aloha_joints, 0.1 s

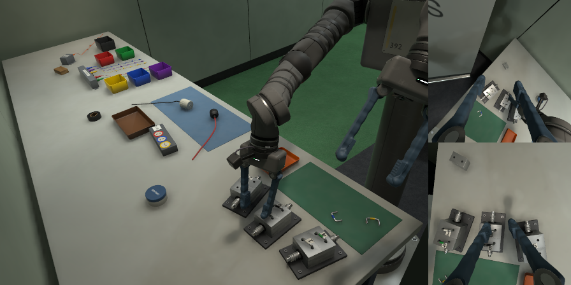R joints 72 -1 -46 42 73 -106 -127, 755 -54 79, 26 5 -96, 17 -98 0, 42. L joints 78 25 -45 87 89 -122 -70, 719 168 320, 61 -6 -79, 34 -88 33, 70. Camera 1127 309 667, -48 -64 -59, -74 66 -11
[1.362, 0.433, -0.784, 1.516, 1.560, -2.138, -1.221, 0.57, 1.250, -0.013, -0.805, 0.735, 1.270, -1.854, -2.208, 0.34]

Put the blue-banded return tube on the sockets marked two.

[1.362, 0.433, -0.784, 1.514, 1.559, -2.137, -1.223, 0.57, 1.249, -0.016, -0.809, 0.727, 1.264, -1.846, -2.214, 0.34]
